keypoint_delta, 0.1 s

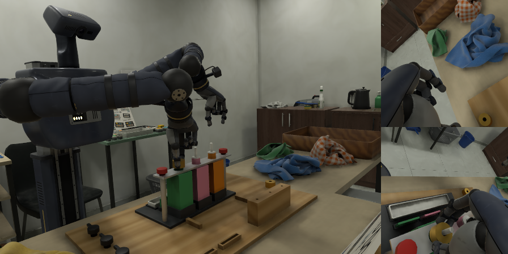R -42 191 711, 0 100 -1, 4 1 100, 25, tips 14 26 124, 24 64 126, 6 67 125, -10 40 64, -22 39 58. L 88 127 992, 0 100 0, -73 0 -68, 36, tips 15 -12 124, 15 -82 126, 6 -43 74, -10 -40 66, -21 -39 60. Base. Camera 1153, -1 14 99, 100 5 0

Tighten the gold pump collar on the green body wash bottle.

R500500499488500518509500482t505539483i497479492m499481492r500500497l501500498 L499500500504499503498499497t500500500i500500500m500500500r500500500l500500500 B500500500
